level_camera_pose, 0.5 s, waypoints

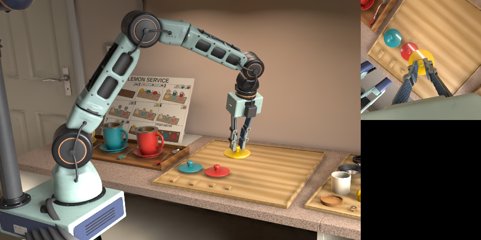R 158 484 1429, -13 95 28, 92 1 39, 20. Base. Camera 1411, -2 27 96, 100 6 0
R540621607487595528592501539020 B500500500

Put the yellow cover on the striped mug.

R506610631487595528592501539018
